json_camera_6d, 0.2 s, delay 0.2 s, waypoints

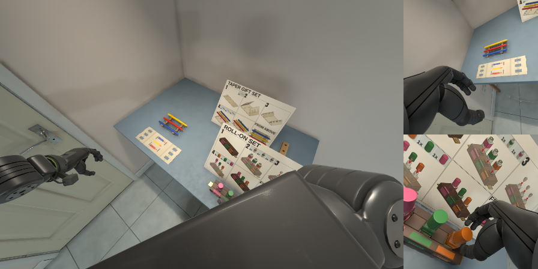R 178 297 596, 0 58 82, 70 -58 41, 32, tips 7 17 104, 21 61 105, 6 62 105, -8 34 50, -19 33 45. L -365 107 461, 0 58 82, 5 82 -58, 36, tips 13 -15 104, 20 -63 105, 6 -63 105, -8 -34 55, -18 -32 50. Base. Camera 758, 0 -58 -82
{"right": {"position": [0.178, 0.297, 0.596], "rotation": [-0.713, -0.572, 0.406, 0.701, -0.582, 0.412], "gripper": 0.032, "thumb": [0.007, 0.017, 0.104], "index": [0.021, 0.061, 0.105], "middle": [0.006, 0.062, 0.105], "ring": [-0.008, 0.034, 0.050], "little": [-0.019, 0.033, 0.045]}, "left": {"position": [-0.365, 0.107, 0.461], "rotation": [0.999, -0.042, 0.031, 0.052, 0.816, -0.575], "gripper": 0.036, "thumb": [0.013, -0.015, 0.104], "index": [0.020, -0.063, 0.105], "middle": [0.006, -0.063, 0.105], "ring": [-0.008, -0.034, 0.055], "little": [-0.018, -0.032, 0.050]}, "base": [0.000, 0.000, 0.000]}

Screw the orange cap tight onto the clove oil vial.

{"right": {"position": [0.178, 0.277, 0.568], "rotation": [-0.717, -0.568, 0.404, 0.697, -0.586, 0.414], "gripper": 0.037, "thumb": [0.012, 0.015, 0.104], "index": [0.020, 0.064, 0.105], "middle": [0.005, 0.064, 0.106], "ring": [-0.008, 0.034, 0.053], "little": [-0.018, 0.032, 0.049]}, "left": {"position": [-0.366, 0.107, 0.461], "rotation": [0.999, -0.042, 0.034, 0.054, 0.815, -0.577], "gripper": 0.036, "thumb": [0.013, -0.015, 0.104], "index": [0.020, -0.064, 0.105], "middle": [0.006, -0.063, 0.105], "ring": [-0.008, -0.034, 0.054], "little": [-0.017, -0.032, 0.050]}, "base": [0.001, 0.000, 0.000]}
